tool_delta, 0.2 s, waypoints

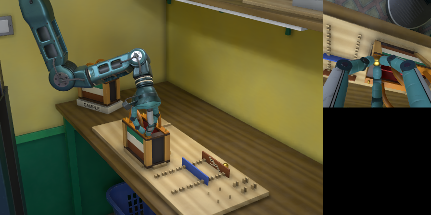R -55 643 1313, 1 100 0, -31 0 95, 13, tips 0 -15 152, 13 7 152, -13 7 152. Base. Camera 813, 0 39 92, 100 1 0

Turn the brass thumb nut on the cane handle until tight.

R500500498500501533499t500501501i500500501m501500500 B500500500
